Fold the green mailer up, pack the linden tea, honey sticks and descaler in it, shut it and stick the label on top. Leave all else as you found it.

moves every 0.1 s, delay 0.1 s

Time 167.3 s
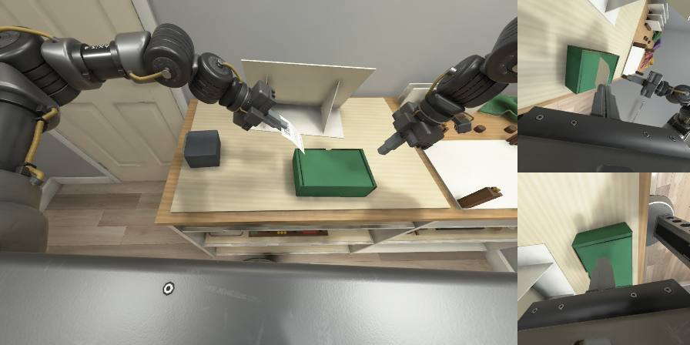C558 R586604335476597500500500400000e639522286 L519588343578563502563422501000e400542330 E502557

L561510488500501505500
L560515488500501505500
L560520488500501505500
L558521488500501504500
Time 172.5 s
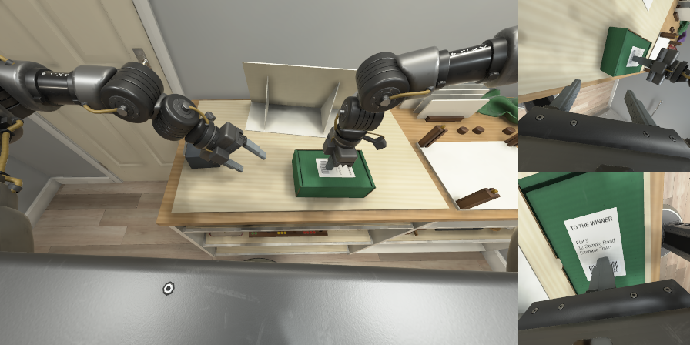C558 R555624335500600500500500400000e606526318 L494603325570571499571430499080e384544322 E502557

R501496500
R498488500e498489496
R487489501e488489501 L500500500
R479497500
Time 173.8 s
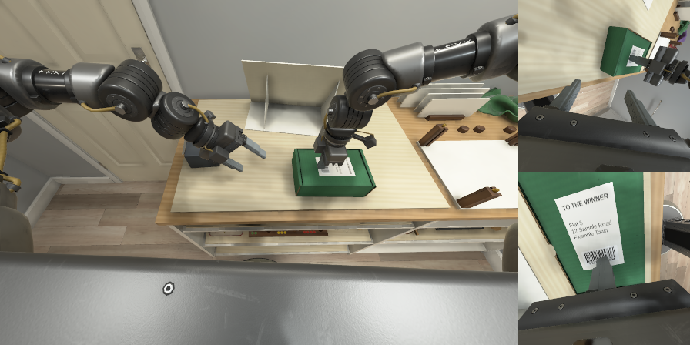C558 R548623335500600500500500400000e600524321 L494602325570571499571430499080e383543322 E502557

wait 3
L500500502
hold
L500500502
hold
hold
R502487500500500500510
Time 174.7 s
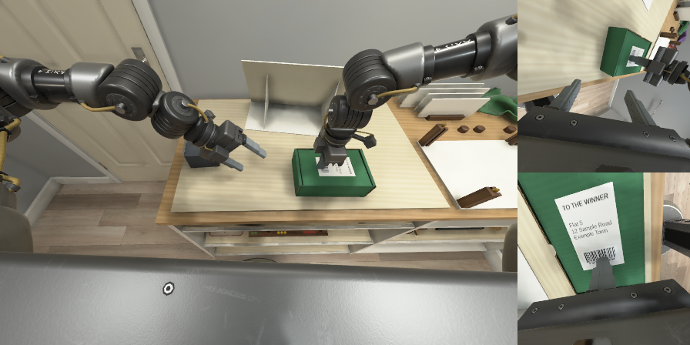C558 R548623335500600500500500400000e600524321 L493602325570571499571430499080e383543322 E502557

R505469498500500500540
R516461492500500500540
R528468484500500500540e529476475
R537476479500500500540
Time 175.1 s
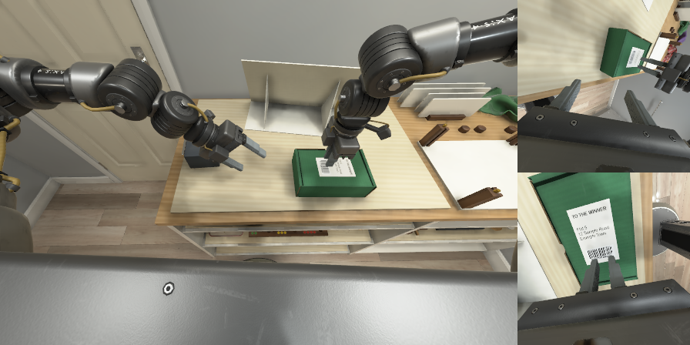C558 R552612333500600500500500400025e604518316 L493602325570571499571429499080e383543321 E502557

R540480478500500500540
R541482478500500500533
R541482478
R540481478
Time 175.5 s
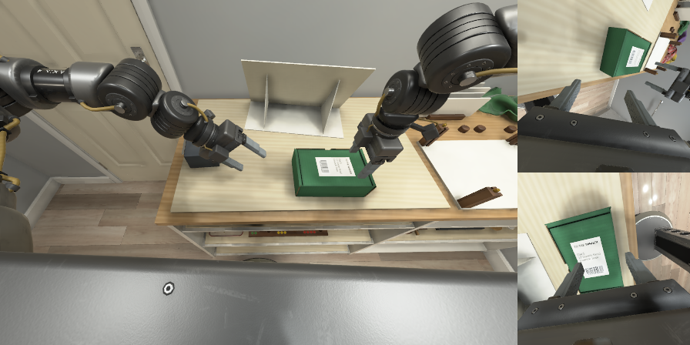C558 R568603324500600501500501400080e619512303 L493602325570571499571430499080e383543321 E502557

R540481478e534495459
R541481477e533497456
R541482477e529496454
R541482478e527497452
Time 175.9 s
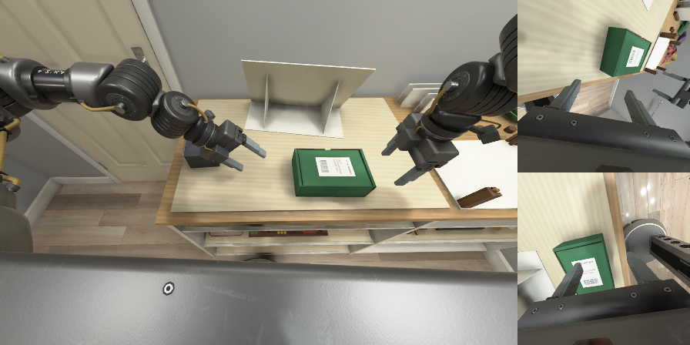C558 R585596315499600501500501400080e634511287 L493602325570571499571430499080e383543321 E502557

R538483480e523501457
R525488486 L499500500
hold
R501500500
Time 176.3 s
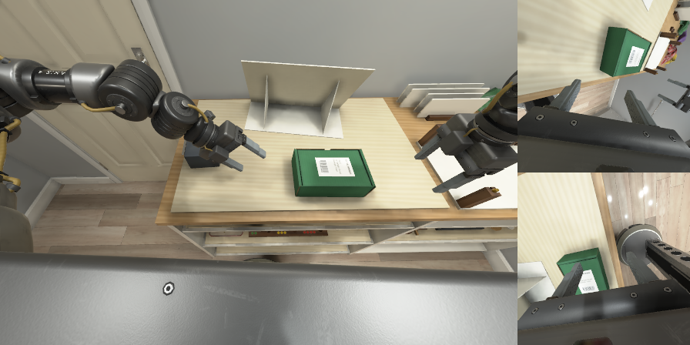C558 R597591308499600501499501400080e643512270 L493602325570571499571430499080e383543322 E502557

hold
hold
hold
hold
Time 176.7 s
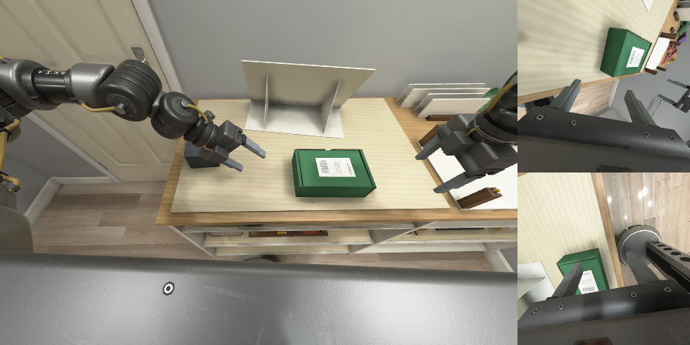C558 R597591308500600500500500400080e644511269 L493602325570571499571430499080e383543321 E502557

R500499500
hold
hold
hold
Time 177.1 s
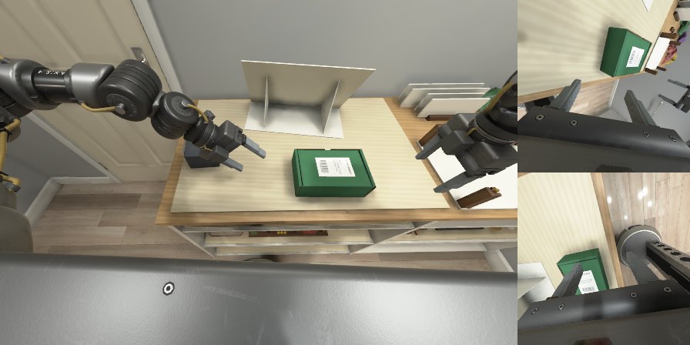C558 R597590308500600500500500400080e643511270 L493602325570571499571430499080e383543321 E502557

hold
hold
hold
hold
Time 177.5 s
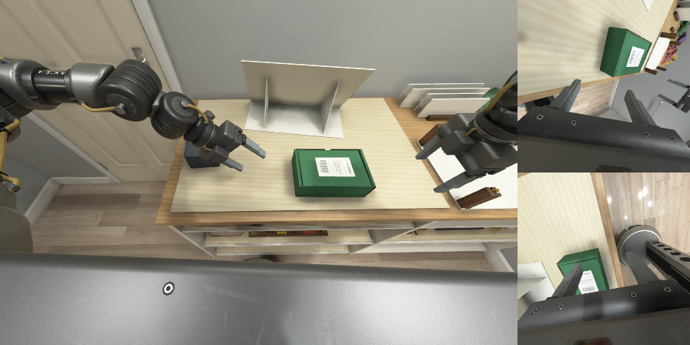C558 R597590308500600500500500400080e643511270 L493602325570571499571430499080e383543321 E502557

hold
hold
hold
hold
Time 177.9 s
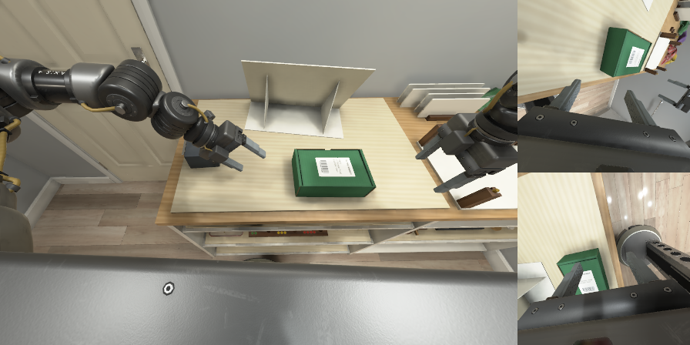C558 R597590308500600500500500400080e643511270 L493602325570571499571430499080e383543321 E502557

done
